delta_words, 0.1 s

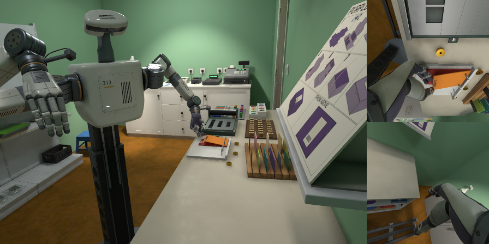R -330 176 596, 0 100 0, 64 0 -77, 96, tips 15 -12 123, 21 106 124, 4 106 125, -13 107 122, -28 104 102. L 101 491 1378, 32 21 -92, 27 -96 -13, 14, tips 15 -33 125, 24 -61 125, 6 -61 125, -10 -40 62, -21 -39 57. Base. Camera 559, -1 29 96, 100 5 0

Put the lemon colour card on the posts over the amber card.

R right 0 L left 13 up 7 away 13 tipaway 0 close 1t500500500i500500500m500499500r500500501l501500502
